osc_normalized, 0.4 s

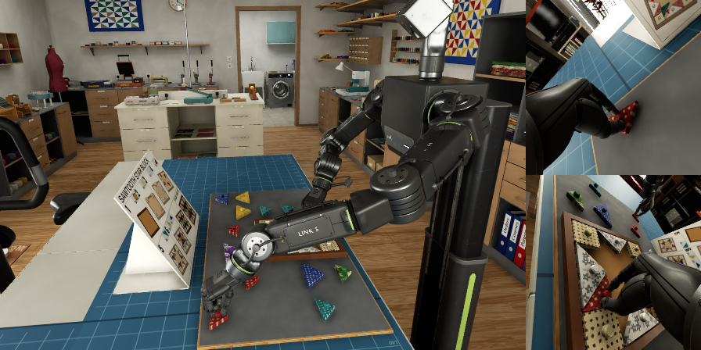R 360 -39 38, 4 2 -100, 67 75 4, 4, tips 13 26 105, 14 48 106, 5 38 54, -9 35 49, -18 34 44. L 673 339 32, 0 0 -100, -100 0 0, 2, tips 13 -29 105, 13 -51 106, 6 -37 59, -8 -34 53, -18 -33 48. Base. Camera 636 1031 597, -9 -94 -33, -99 10 -2

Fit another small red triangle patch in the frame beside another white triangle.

[-0.001, 0.003, 0.026, 0.000, 0.000, 0.000, 0.81, -0.002, -0.058, 0.002, -0.003, 0.061, 0.009, 0.000, 0.000, 0.000, 0.002, 0.001, 0.004, 0.000, 0.000, 0.000, -0.058, -0.098, 0.240, 0.001, 0.001, -0.056, 1.00, 0.000, 0.000, 0.000, 0.000, 0.000, 0.000, 0.000, -0.001, -0.016, 0.000, 0.000, -0.010, 0.002, 0.000, -0.016, 0.000, 0.000, 0.000]
